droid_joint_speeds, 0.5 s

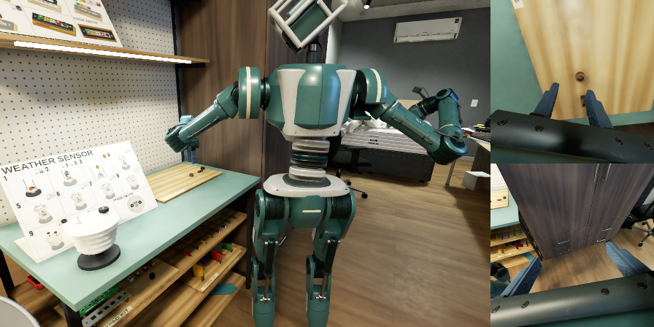R joints -42 41 78 114 113 -89 116, 265 -489 342, 70 48 -53, 66 -72 22, 110. L joints 10 54 -3 89 -124 96 126, 407 485 110, 3 -3 -100, 82 57 0, 45. Torso joints 490. Base. Camera -868 270 504, 95 -5 -31, -5 -100 1

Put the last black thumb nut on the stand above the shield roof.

[0.00, 0.00, 0.00, 0.00, 0.00, 0.00, 0.00, 0.00, 0.90, -0.48, -0.59, -0.92, -0.40, -0.10, -0.18, 0.59, -0.001, 0.000, 0.000, 0.000]
